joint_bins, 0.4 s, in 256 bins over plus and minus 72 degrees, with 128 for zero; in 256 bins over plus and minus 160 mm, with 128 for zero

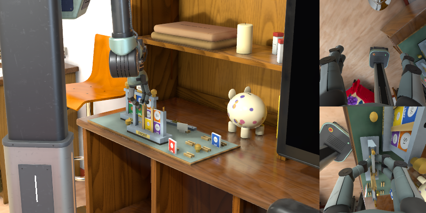R joints -10 3 103 -1 -90 45, 381 -269 131, 7 -7 -100, 71 -70 10, 0, tips 0 -8 144, 12 9 146, -12 9 146. L joints 37 -9 69 -8 -106 93, 599 164 285, 0 0 -100, 0 -100 0, 126, tips 0 75 145, 12 -74 147, -12 -74 147. Torso joints 945. Base. Camera -1648 -490 741, 95 7 -29, 7 -100 0

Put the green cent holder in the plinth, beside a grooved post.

130 127 114 127 140 129 0 128 118 135 128 136 133 128 137 133 128 128 128 128 128 128 255 128 128 128 128 128 128 128 128 128 128 128 128 128
